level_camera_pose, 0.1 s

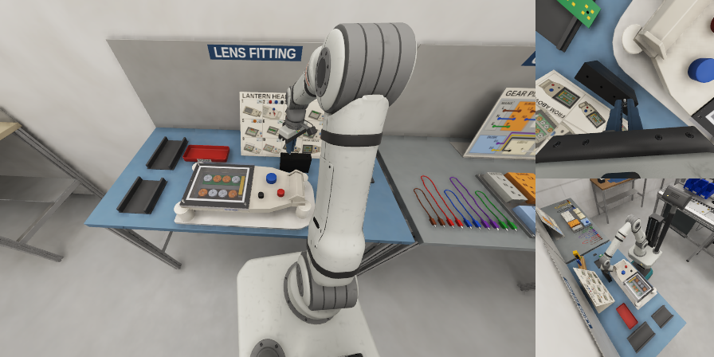R 96 511 574, -1 100 0, -74 -1 -67, 8. Base. Head -8 51. Camera 641, 0 78 63, 100 0 0
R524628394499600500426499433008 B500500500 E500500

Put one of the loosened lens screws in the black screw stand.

R534630397499600501426500433000
